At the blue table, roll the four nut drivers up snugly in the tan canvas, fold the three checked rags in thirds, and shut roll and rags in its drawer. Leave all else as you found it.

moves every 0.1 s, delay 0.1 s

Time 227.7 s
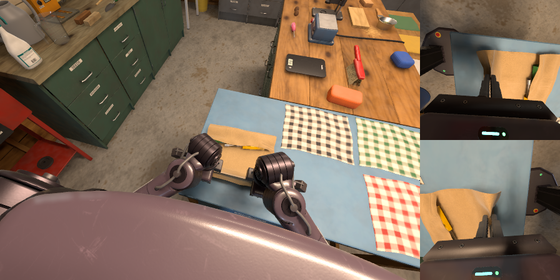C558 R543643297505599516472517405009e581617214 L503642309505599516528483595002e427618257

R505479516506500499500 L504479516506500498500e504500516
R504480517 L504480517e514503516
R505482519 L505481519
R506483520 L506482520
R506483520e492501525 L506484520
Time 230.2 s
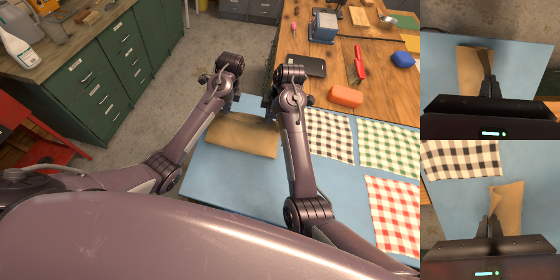C559 R559631353503600507472508404009e561609264 L519631365502600507528493596002e469608291

R503511510497500501500 L503512510497500501500
R503512509497500501500 L502512509497500501500
R503512509497500501500 L502512508497500501500
R502511507 L502511507
R502510505499500500500 L502510506
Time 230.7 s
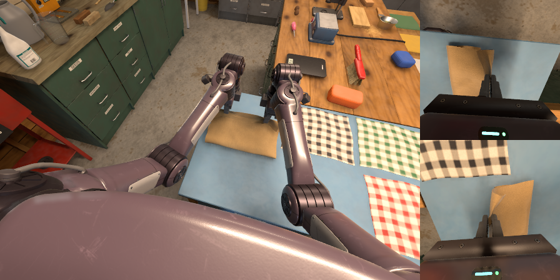C559 R561638359500600500472500404009e560604270 L521638371500600501529499596002e474604295

R502509504 L501509504500500500500
R501508504 L501508504
R501509503 L501508503
R501509503 L501509503
R501509503 L501509503
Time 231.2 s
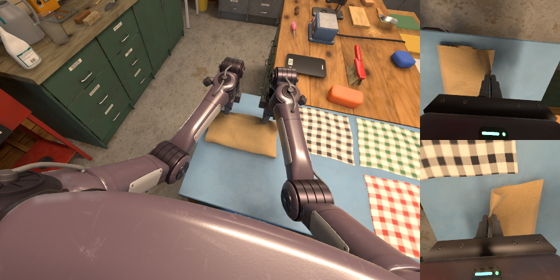C559 R562644362500600499472500404009e560603272 L522644374500600500529500596002e475602297

R501509503 L501509503
R501509503 L500509503
R501508502 L500508502
R500505500 L500504501
L499501499
